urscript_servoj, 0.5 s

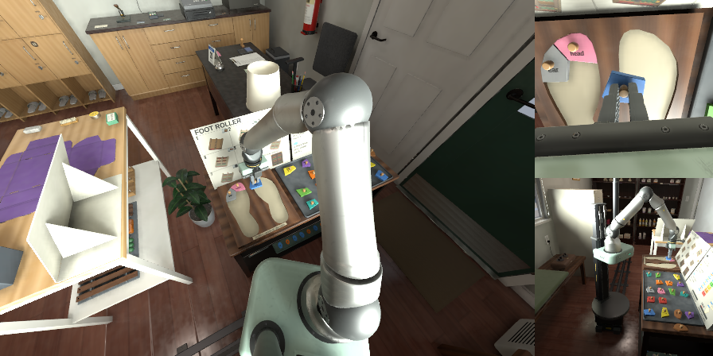R joints -20 36 20 108 -18 39 14, 440 292 93, 0 0 -100, 60 -80 0, 11. Torso joints 492. Base. Head 10 54. Camera 5 162 734, 58 10 -81, 17 -99 0
servoj([-0.3568, 0.6204, 0.3493, 1.8852, -0.3161, 0.6893, 0.2440])
rq_move(229)
set_torso([0.492])
set_base([0.000, 0.000, 0.0000])
set_head([0.1692, 0.9432])

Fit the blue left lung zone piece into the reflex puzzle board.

servoj([-0.4746, 0.6691, 0.3873, 1.8505, -0.3738, 0.6934, 0.3092])
rq_move(255)
set_base([0.000, 0.000, 0.0002])
